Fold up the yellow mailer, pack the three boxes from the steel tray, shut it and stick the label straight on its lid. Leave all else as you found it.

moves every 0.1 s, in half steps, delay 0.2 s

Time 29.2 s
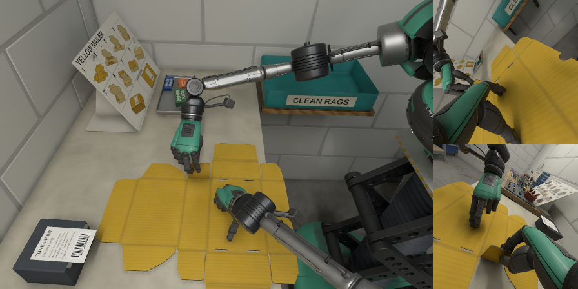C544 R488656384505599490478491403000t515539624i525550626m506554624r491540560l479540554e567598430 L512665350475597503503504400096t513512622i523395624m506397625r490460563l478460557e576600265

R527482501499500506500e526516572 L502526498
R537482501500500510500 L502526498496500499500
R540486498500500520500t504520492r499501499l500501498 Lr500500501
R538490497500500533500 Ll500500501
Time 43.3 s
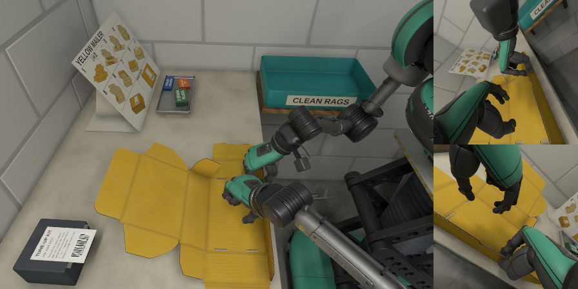C544 R533655369512599500401512505000t515531623i522542623m506543623r489543556l478542551e611641417 L519643340480598505532511406050t515485624i523420626m507420625r490460566l479461559e587590249

L545494436517452491500t500501500
L545502436517452491500
L543516439516454489500
L530552457513468491500
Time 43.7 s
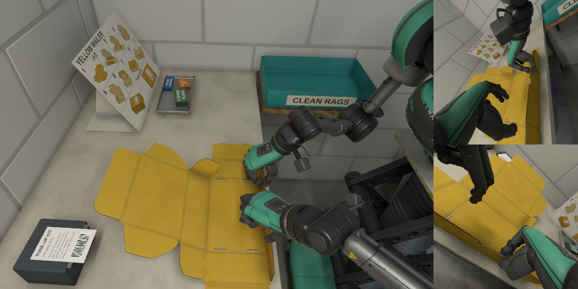C544 R533655369512599500401512505000t515531623i522542623m506543623r489543556l478542551e611641417 L529642327483598510561519423055t515488624i523419626m506418625r490460566l479461560e603584239

L512582477507484495500
L480570490502498498500
L452532493500510498500
L438506504498524498500
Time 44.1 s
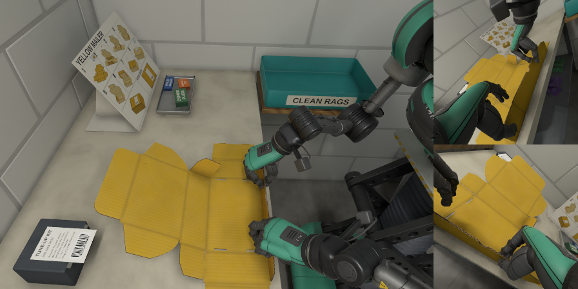C544 R533655369512599500401512505000t515531623i522542623m506543623r489543556l478542551e611641417 L530654321485598514572521433055t515488624i523419626m506418625r490460566l479461560e608585237

L441502522498534498500
L449500540498538498500
L460500555496540499500e432520540
L478500563496540499500
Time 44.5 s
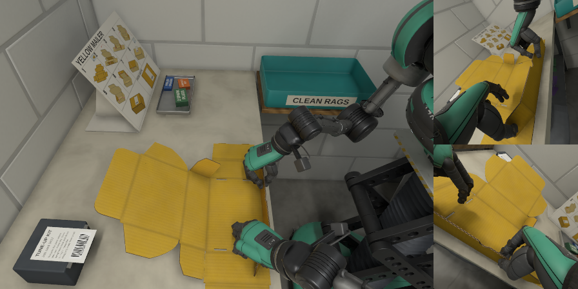C544 R533655369512599500401512505000t515531623i522542623m506543623r489543556l478542551e611641417 L521654324489598515558519421056t516490624i523419626m506418625r490460566l479461560e598589243

Rt506538481i495486492m497484488 L493500569498542498500
L513500567498542498500t499497500
L527500564498542500500t499497500
L543502553498542500500
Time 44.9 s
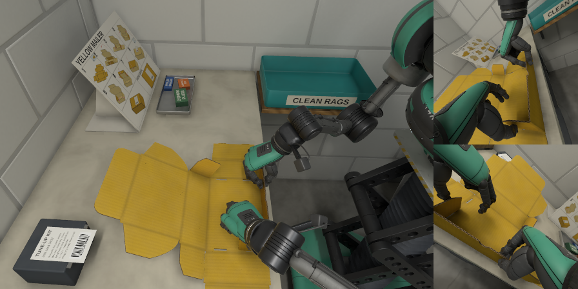C544 R533655369512599500401512505000t515531623i522542623m506543623r489543556l478542551e610641417 L519654337495599515533516407057t515490624i523419626m506418625r490460566l479461560e587593251

L549502543498538498500t500497500
L533502524498524498500t501497500
hold
L500500500500502500500t502498500
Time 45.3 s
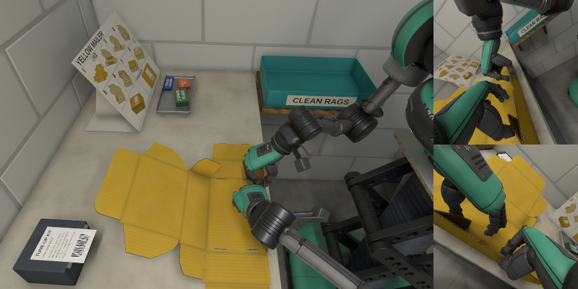C544 R533655369512599500401512505000t515531623i522543623m506543623r489543556l478542551e610641417 L528654346498599514509514401055t513488624i523419626m506418625r490460566l479461560e583595255

hold
Lt502499500
Lt502500500
hold
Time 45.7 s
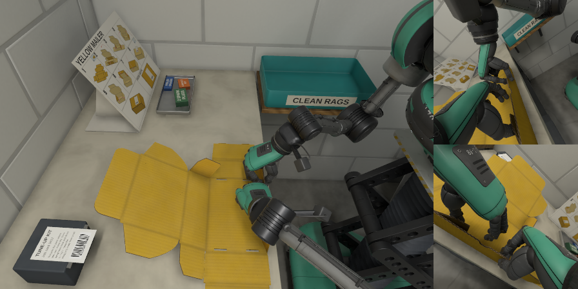C544 R533655369512599500401512505000t515531623i522543623m506543623r489543556l478542551e611641417 L528654346498599514508514401054t514487624i523419626m506418625r490460566l479461560e583595255

hold
L498502500t502501500
hold
L498502500
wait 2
L470480479502480500500
L443460458504462501500t500501501
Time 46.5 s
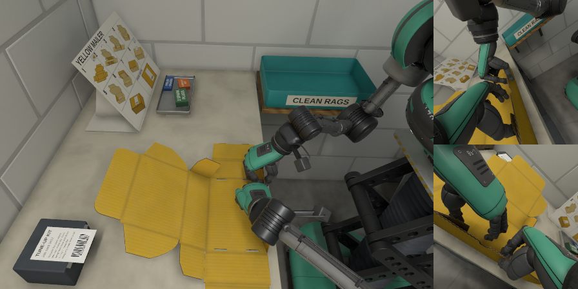C544 R533655369512599500401512505000t515531623i522543623m506543623r489543556l478542551e611641417 L528655346498599514508514401054t516488624i523419626m506418625r490460566l479461560e583595255

L427444439509460506500e521468471
L429450436512476512500t499500500
Rt505538481m497483487 L419470430520494521500
L411498428526506528500
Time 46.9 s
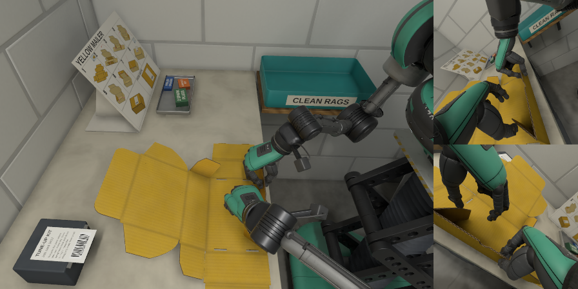C544 R533655369512599500401512505000t515531623i522543623m506543623r489543556l478542551e611641417 L515645336491598519529521407055t516489625i523418626m506418625r490460566l479461560e587591250

L404514425529512533500
L402518427527514535500
L407526432525512534500
L417536439522512530500
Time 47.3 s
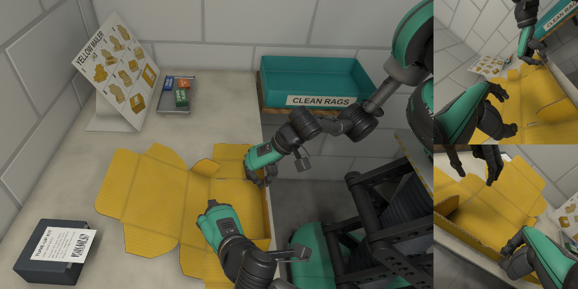C544 R533655369512599500401512505000t515531623i522543623m506543623r489543556l478542551e611641417 L499645324476591535519540410055t515488624i523418626m506418625r490460566l479461560e587599254

L443568458516508521500
L472594481
L494580520e482524544
L504532550e500512510
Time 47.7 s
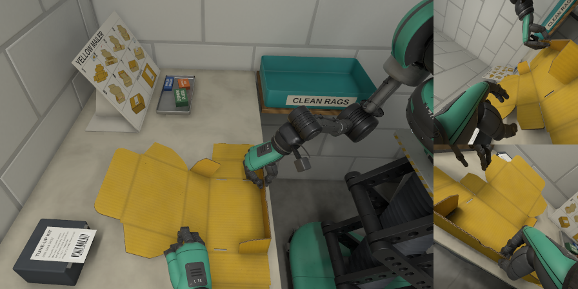C544 R533655369512599500401512505000t515531623i522543623m506543623r489543556l478542551e611641417 L485656314464579550504555416055t515488624i523418626m506418625r490460566l479461560e579608268

L516484550499500504500e525502469
L532456530500500508500
L541444521496498511500t502500500
Ri494485491m497484489 L543446532492496510500
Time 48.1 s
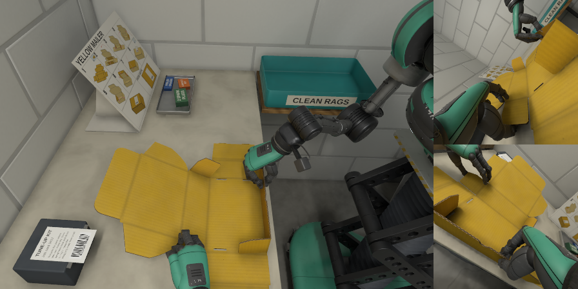C544 R533655369512599500401512505000t515531623i522543623m506543623r489543556l478542551e610641417 L487658321462578549503554416056t513490624i523418626m506418625r490460566l479461560e582609265

L534460550484494501500t502499500
L520474563476492494500t502498500
L500490571471490487500
L486504574468490482500t501497500
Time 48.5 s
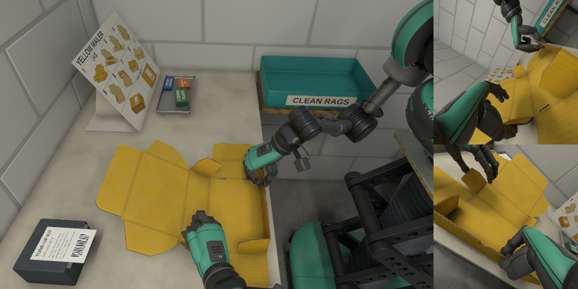C544 R533655369512599500401512505000t515531623i522542623m506543623r489543556l478542551e610641417 L494648330458582539505545411057t515490624i523418626m506418625r490460566l479461560e587604256

L473518570471490477500e428458549
L466530564473490477500
L465542552477492478500t500497500
L469546541480494481500
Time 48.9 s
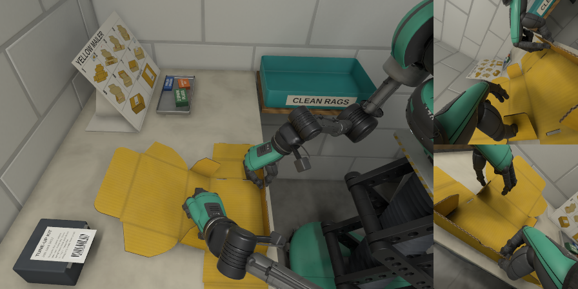C544 R533655369512599500401512505000t515531623i522542623m506543623r489543556l478542551e610641417 L492651341466592521515527405056t516489624i523418626m506418625r490460566l479461560e575596264

L480536522488496488500
hold
Lt499498500
hold
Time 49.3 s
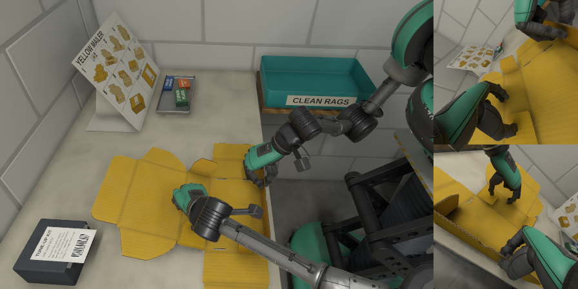C544 R533655369512599500401512505000t515531623i522542623m506543623r489543556l478542551e610641417 L487658347476597509521514403054t516488624i523418626m506418625r490460566l479461560e568596274

L498502500
hold
hold
Lt499500501
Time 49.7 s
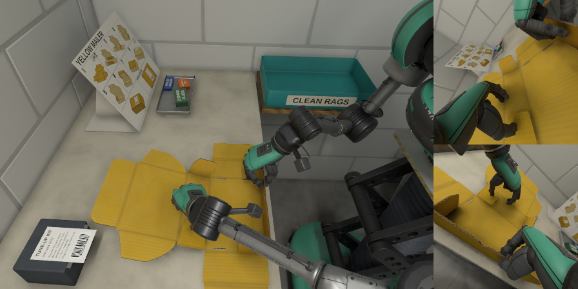C544 R533655369512599500401512505000t515531623i522542623m506543623r489543556l478542551e610641417 L487658347476597509521514403054t515487624i523418626m506418625r490460566l479461560e568596274

L500498500t500498500i500502500m500501500
L515470485507504507500t500493500i500507500m500507500
L536434466519506515500t500489500i500512500m500512500
L554414451525504515500t500497500i500504500m500506500
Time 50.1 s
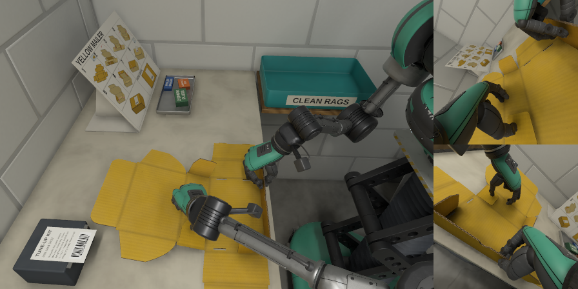C544 R533655369512599500401512505000t515531623i522542623m506543623r489543556l478542551e610641417 L489654346473596512519518403046t515483625i524423626m506422625r490460566l479461560e569596272

L565414447524502510500t501485497i500507498m500506498r500500499l500500499e574480406
L569438434520498498500t503470490i499515496m500513495r500500497l501500497e577476416
L570464417516494489500t500501500i500501500m500500501r499500500l501500500e581474423
L571488405514490479500t499504501i500498501m500499501r500500501l500500501e583476433
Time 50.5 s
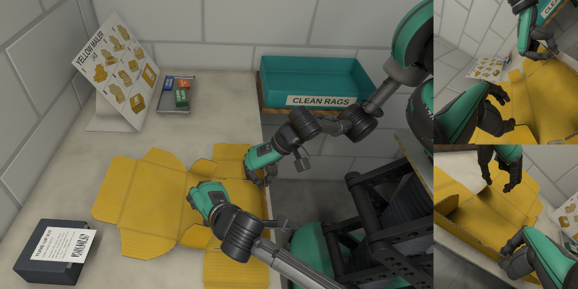C544 R533655369512599500401512505000t515531623i522542623m506543623r489543556l478542551e611641417 L500640337467591525517532407021t516468622i523432624m506431623r490460565l479461559e583592253

L570494401512488477500t498515505i501494502m500496503e584470441
L570498401512488475500r500500501
L568500399512488477500
R502506502e494500509 L555514394515490483500
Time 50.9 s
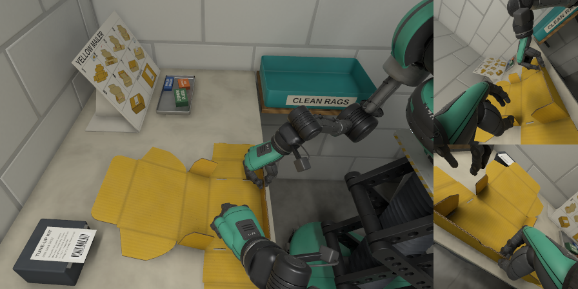C544 R533655369512599500401512505000t515531623i522542623m506543623r489543556l478542551e611641417 L514638318477592531528537411029t515474624i524431625m506430625r490460566l478461560e600586241

R500492500e481496520 L538528391518494490500
R498484500e474492523 L518540403520498498500
R498478500t506538481i493484490m497483487e477488519 L506538426517498505500
R500480502e480490514 L503540442513500506500
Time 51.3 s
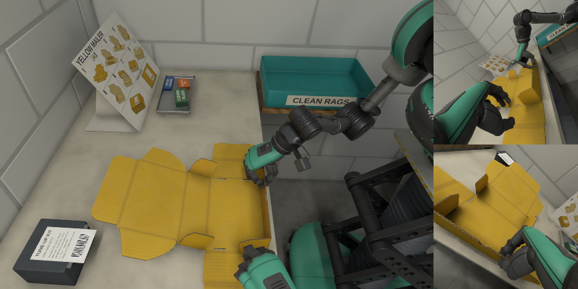C544 R533653369512599500401512505000t515531623i523543623m506543624r489543556l478542551e608640420 L523643296482589542535546418029t515475625i524431625m506431625r490460566l478461560e612582236

R500480500e480490512 L501542451513500506500e499532506
R500478500e476488515 L501562463518500507500e499564515
R498474500e473484517 L503584473520500508500e499590525
R498478500e476486515 L505578495518500507500e499584527
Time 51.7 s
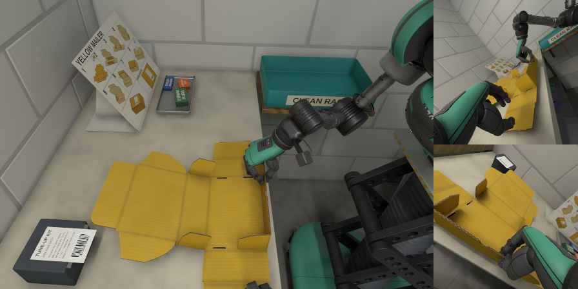C544 R533649369512599501401512505000t516531623i522543623m506543623r489543556l478542551e603638422 L523653288478582552532557424029t515475625i524431625m506431625r490460566l478461560e612588237

R500488500 L504544522e504554520
L502510542e508526509
L502498551e509516504
R502508500e499500506 L500498541500504500500e502518508
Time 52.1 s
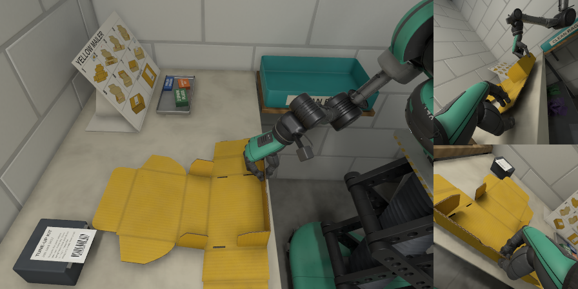C544 R533646369512599501401512505000t516531623i523543623m506543623r489543556l478542551e600636424 L523661291476579557531562428029t515475625i524431625m506431625r490460566l478461560e613600241

R500520500e498496521 L494496522500510500500e489522514
R500532500e496492531 L489490506500516500500e479520516
R500536502e500494531 L489484504500518500500e476516515
R500536502e506500519 L489470508500518500500e478512512
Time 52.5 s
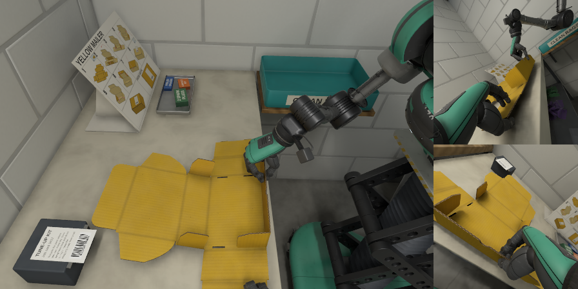C544 R533650369512599501401512505000t516531623i523543623m506543623r489543556l478542551e600635428 L523660296479579558527562426030t515475625i524431625m506431625r490460566l478461560e611604243

R500536502 L489454514500518500500t501500499e478510512
R502528500 L487440527496520499500
R502516502 L484430544489520498500
L481430561481520496500
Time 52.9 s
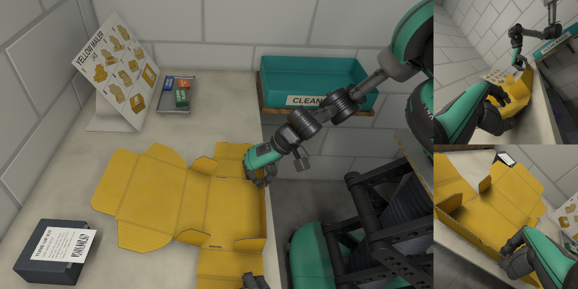C544 R533655369512599500401512505000t516531623i522543623m506543623r489543556l478542551e601635430 L521652299487579560517561423031t515477624i524431625m506431625r490460566l478461560e607606246

R502516502 L482438573477520496500
L483448579479518498500
L487458582484514499500t499497500
L491468579494508499500
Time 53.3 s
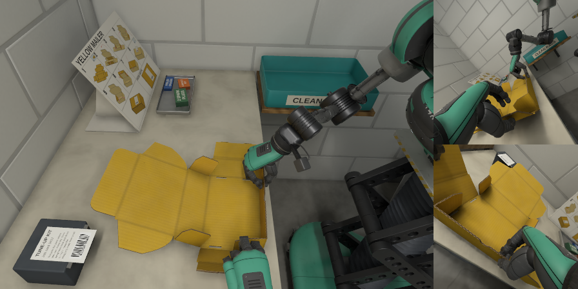C544 R533655369512599500401512505000t516531623i522543623m506543623r489543556l478542551e601635430 L518640312496587549507549413032t516477624i524431625m506431625r490460566l478461560e598603248

L492476577504504499500t499497500
L495486566516500501500e485516519
L498492555527500501500
L501502545531500502500t500498500
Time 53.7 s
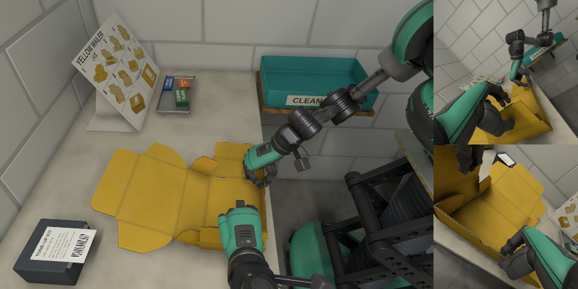C544 R533655369512599500401512505000t516531623i522543623m506543623r489543556l478542551e601635430 L517635327498587550504550413030t515476624i524431625m506431625r490460566l478461560e592605253

L500514541529500501500
L499524539518500501500
L499532537t500497500
L501536535496500501500
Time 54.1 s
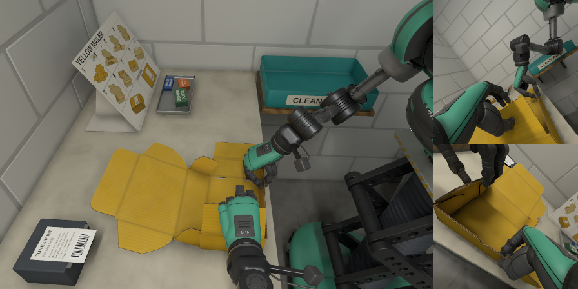C544 R533655369512599500401512505000t516531623i522543623m506543623r489543556l478542551e601635430 L517636336498577564503564424031t516477625i524431625m506431625r490460566l478461560e593611257

L499540529486500501500
L500534520485500499500
hold
Rt504538481m497485489 Lt499503500
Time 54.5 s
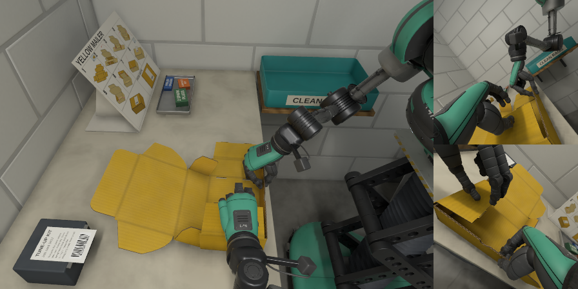C544 R533655369512599500401512505000t516531623i522543623m506543623r489543556l478542551e601635430 L517642341498580560503560420026t515472624i524431625m506431625r490460566l478461560e591613260

L498506500498500500500
Lt499504500
Lt500505501
Lt500506501
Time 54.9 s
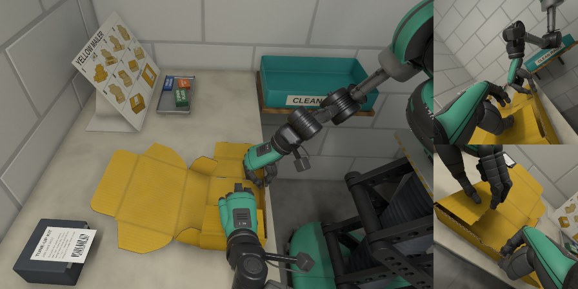C544 R533655369512599500401512505000t516531623i522543623m506543623r489543556l478542551e601635430 L517643342498581559503559419026t515472624i524431625m506431625r490460566l478461560e591613260

L499498496500498500500t500508501i500498500m500498500
L501468484498492498500t499509501
L505434473495486497500t500509501e521460453
L513430473493472495500t500507501e538446436
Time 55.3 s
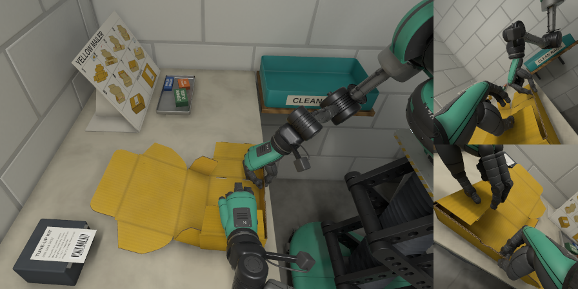C544 R533655369512599500401512505000t516531623i522543623m506543623r489543556l478542551e601635430 L517639340496581558506558419033t514477624i524429625m506429625r490460566l478461560e592612258

L521448484491460494500
L527470491490452492500
L526480495490452492500t501499500
L524492495491454494500t501498499
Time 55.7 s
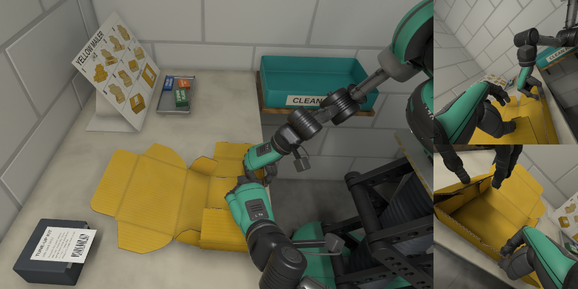C544 R533655369512599500401512505000t516531623i522543623m506543623r489543556l478542551e601635430 L521630337486585551527553420039t514483625i524429625m506429625r490460566l478461560e600601246

L522498498491456494500t501497499
L520506498493460493500t501497499
L518510499495464495500t501497500
L516516499495466495500t500498500
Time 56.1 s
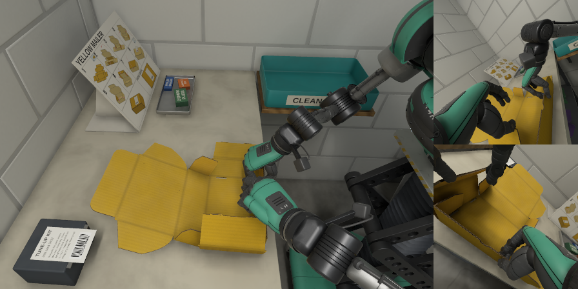C544 R533655369512599500401512505000t516531623i522543623m506543623r489543556l478542551e601635430 L526629335476588540552546428036t515480624i524429625m506429625r490460566l478461560e607589239

L518522499493462493500e521528502
L520528498491456494500e524554510
L520534496490454490500
L517536495491456487500
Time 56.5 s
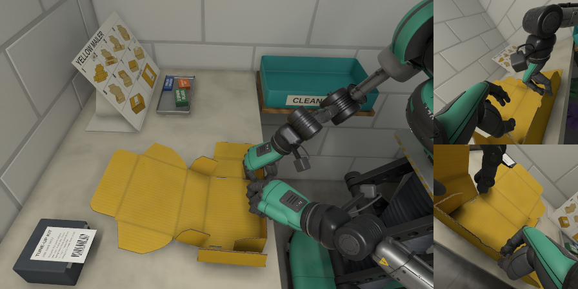C544 R533655369512599500401512505000t516531623i522543623m506543623r489543556l478542551e601635430 L530633335471591529570541442034t515478624i524429625m506429625r490460566l478461560e611593239

L515554495492458489500
L516576497489460498500
L512586500492470502500
L506578501
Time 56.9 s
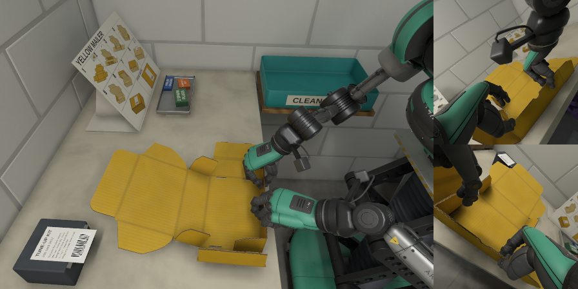C544 R533655369512599500401512505000t516531623i522543623m506543623r489543556l478542551e601635430 L533644334470594516587534463034t515478624i524429625m506429625r490460566l478461560e613606244

L502554500498496500500
L500526500498500500500
hold
hold
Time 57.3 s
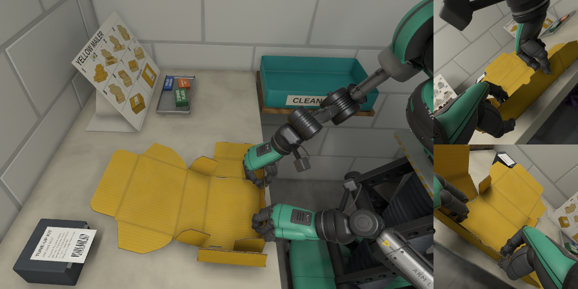C544 R533655369512599500401512505000t516531623i522543623m506543623r489543556l478542551e601635430 L534655333468594512589534469034t515478624i524429625m506429625r490460566l478461560e617613247

hold
Lt500497500i500504500m500504500
Lt500496500i500505500m500505500
Lt500496500m500505500
Lt500496500i500505500m500505500
Lt500497500i500505500m500505500
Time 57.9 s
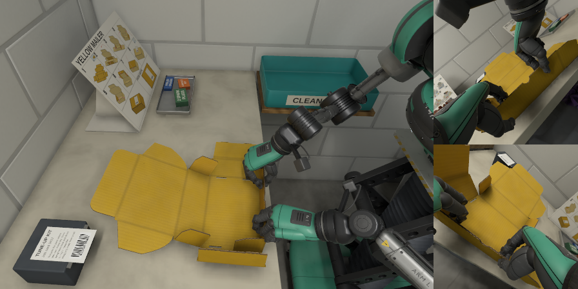C544 R533655369512599500401512505000t516531623i522543623m506543623r489543556l478542551e601635430 L534655333468594512588534468028t515475624i524433625m506433625r490460566l478461560e617613247

Lt500497500i499500500m500505500
Lt500496500i499499500m500505500
Lm500505500
Lt500496500m500501499
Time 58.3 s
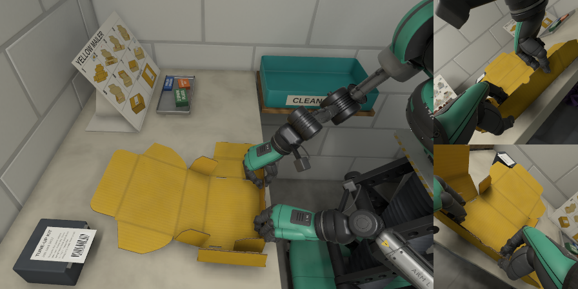C544 R533655369512599500401512505000t516531623i522543623m506543623r489543556l478542551e601635430 L534655333468594512588534468021t515472624i524434626m506438626r490460566l478461560e617613247

Rt503538481i494484490m497486490 Lt500496500m500500499
Lt500496500
Lt500496500
Lt500496500
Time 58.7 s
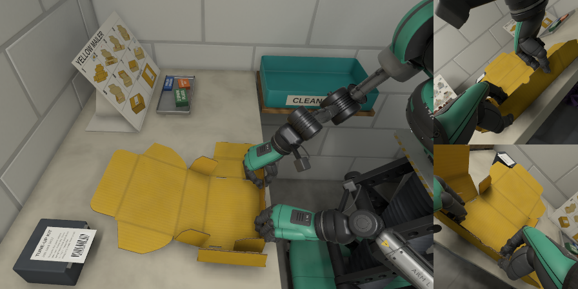C544 R533655369512599500401512505000t516531623i522543623m506543623r489543556l478542551e601635430 L534655333468594512588534468016t515467624i523433626m506438626r490460566l478461560e617613247

hold
Lt500497500
Lt499497500
Lt499497500
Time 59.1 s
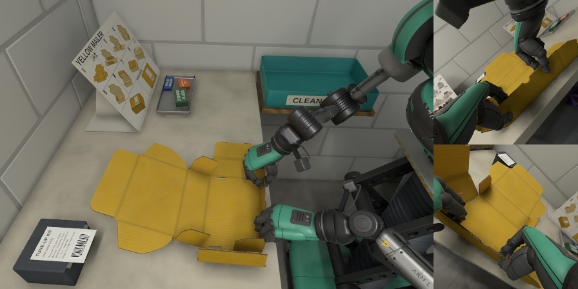C544 R533655369512599500401512505000t515531623i522543623m506543623r489543556l478542551e601635430 L534655333468594512588534468012t516463624i523433626m506438626r490460566l478461560e617613247

Lt500497500
Lt500496500
Lt500499499i500503499m500502499
Lt501488495i499508498m500507497r500500498l501500498
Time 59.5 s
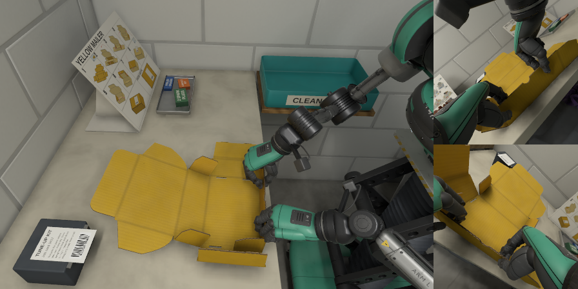C544 R533655369512599500401512505000t515531623i522543623m506543623r489543556l478542551e601635430 L534655333468594512588534468008t515459624i523433626m506438626r490460566l478461560e617613247

Lt503475487i498515495m499514493r500500497l501500497
Lt506465478i497522492m498520490r500500497
Lt505469480m498519490r500500497l501500497
Li498520492r500500497
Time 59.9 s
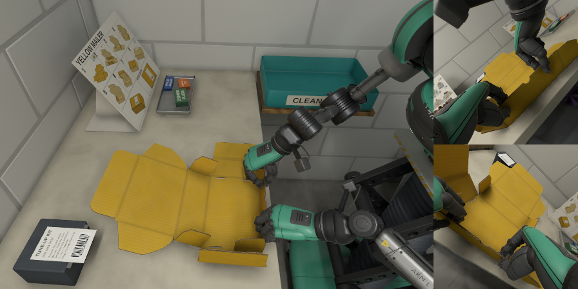C544 R533655369512599500401512505000t515531623i522543623m506543623r489543556l478542551e601635430 L534655334468594512588534468000t516451621i522437625m502443624r490460563l479461557e617613247

Ll501500498
Lt502471480i498518492m496517490r500500497l500500498
Ll500500498
hold
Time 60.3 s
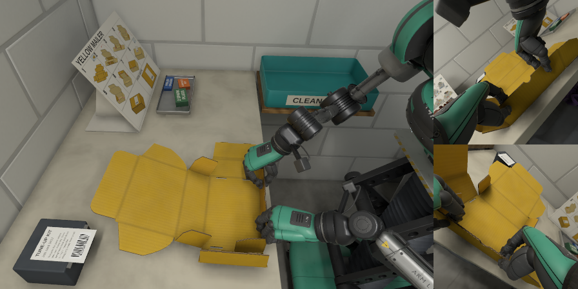C544 R533655369512599500401512505000t515531623i522543623m506543623r489543556l478542551e601635430 L534655333468594511589534468000t519451621i523439625m510443624r490460561l479461555e617613247

Lt501471481r500499498l500499498
L500502502
L502508502
L502512502r500499499l500499499
L504514501t501472482
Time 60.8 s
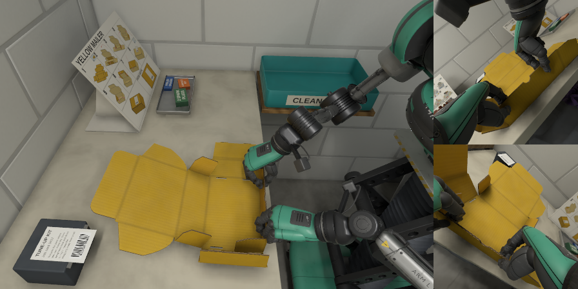C544 R533655369512599500401512505000t515531623i522543623m506543623r489543556l478542551e601635430 L534655333468594511588534468000t518451621i522438624m507442624r490460558l479460552e617613247

L504516501
Lt500473482r499499499l500499499
hold
hold
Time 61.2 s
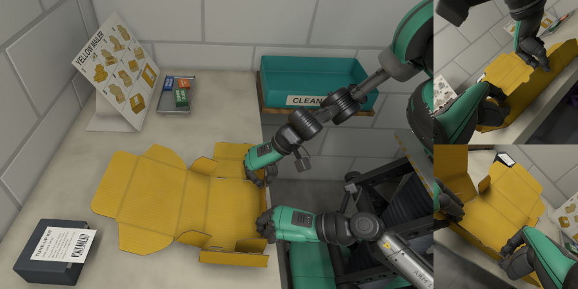C544 R533655369512599500401512505000t515531623i522542623m506543623r489543556l478542551e601635430 L535656333467594512588535468000t517450620i522438624m507442624r490459557l478459551e617613247

R496502501500500500500 Lt500474483m498518490r500499499
hold
hold
hold
hold
